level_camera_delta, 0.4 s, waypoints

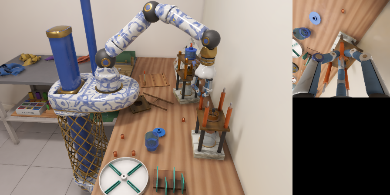R 259 487 811, 0 100 -1, 99 0 -13, 11, tips 0 -13 146, 15 8 145, -10 6 146. Base. Camera 762, -1 53 85, 100 1 0

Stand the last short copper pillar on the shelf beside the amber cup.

R500503500500500500503t500498500i501500500m499500500 B500500500
